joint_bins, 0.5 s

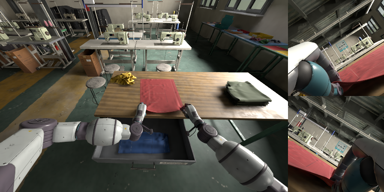R joints 11 49 -19 114 -42 -22 85, 658 -314 840, 70 10 -71, 70 10 71, 0, tips 17 51 152, 29 60 154, 4 62 154. L joints 72 36 -100 111 -39 -76 105, 674 3 838, 72 -9 -69, -69 9 -72, 0, tips 23 -50 154, 29 -66 155, 8 -60 153. Torso joints 501. Base. Head 0 45. Camera 183 0 1471, 71 0 -71, 0 -100 0

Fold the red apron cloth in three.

122 130 131 134 129 125 128 85 127 101 133 129 152 130 129 147 130 126 130 129 134 127 125 125 84 126 157 134 128 106 131 127 108 130 128 128 128 128 128 128
